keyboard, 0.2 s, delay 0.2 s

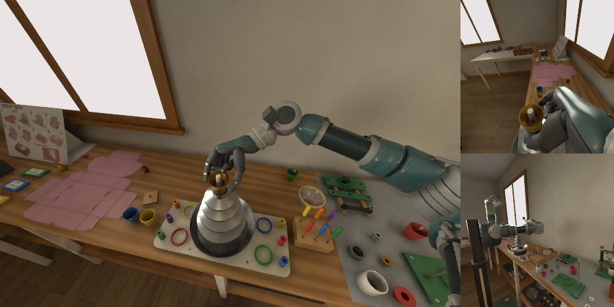R -28 312 246, -31 73 -61, -90 -1 44, 36, tips 15 11 124, 15 82 126, 6 43 74, -10 41 63, -22 39 59. Base. Camera 607, 0 66 75, 100 0 0

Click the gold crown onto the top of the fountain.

> r10 s2 i7 l3 ring 0 0 1
